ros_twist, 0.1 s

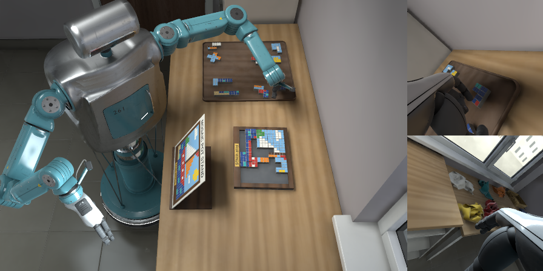R 474 -330 230, 0 0 -100, 100 0 0, 96, tips 15 -12 123, 21 106 124, 4 106 125. L 353 617 39, 0 0 -100, 50 -87 0, 32, tips 16 -15 108, 16 -80 109, 6 -44 74. Base. Camera 1015 -354 1299, -45 36 -82, 65 76 -2

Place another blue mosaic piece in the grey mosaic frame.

right_twist: {linear: {x: 0.000, y: 0.000, z: 0.000}, angular: {x: 0.00, y: 0.00, z: 0.00}}
right_gripper: {position: 0.096}
right_thumb: {thumb_x: 0.000, thumb_y: 0.000, thumb_z: 0.000}
right_index: {index_x: 0.000, index_y: 0.000, index_z: 0.000}
right_middle: {middle_x: 0.000, middle_y: 0.000, middle_z: 0.000}
left_twist: {linear: {x: -0.049, y: 0.148, z: -0.048}, angular: {x: -0.02, y: 0.03, z: 0.89}}
left_gripper: {position: 0.032}
left_thumb: {thumb_x: 0.000, thumb_y: 0.000, thumb_z: 0.000}
left_index: {index_x: 0.000, index_y: 0.000, index_z: 0.000}
left_middle: {middle_x: 0.000, middle_y: 0.000, middle_z: 0.000}
cmd_vel: {linear: {x: 0.000, y: 0.000}, angular: {z: 0.00}}
